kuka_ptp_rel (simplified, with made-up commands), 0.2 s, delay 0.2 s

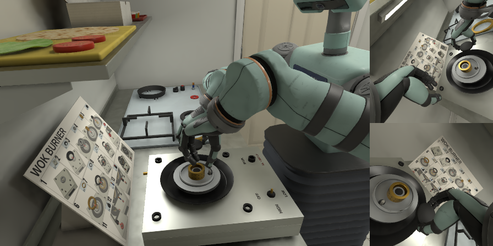R joints 84 13 -55 92 83 -127 119, 494 97 159, 0 -2 -100, 100 9 0, 46, tips 13 9 105, 20 67 106, 5 67 106. L joints 62 86 -32 104 123 -84 25, 502 314 256, -1 1 -100, -82 58 1, 17, tips 12 -24 104, 19 -54 106, 6 -54 105. Torso joints 242. Base. Camera 556 680 537, -6 -88 -47, -100 9 -4

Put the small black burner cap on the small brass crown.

R: PTP_REL {A1 2.51, A2 -4.23, A3 0.03, A4 -6.61, A5 -1.97, A6 2.77, A7 -2.16}
R: GRIP(30.7)
L: PTP_REL {A1 0.08, A2 -0.07, A3 -0.05, A4 -0.01, A5 -0.04, A6 -0.06, A7 0.08}
L: GRIP(17.2)
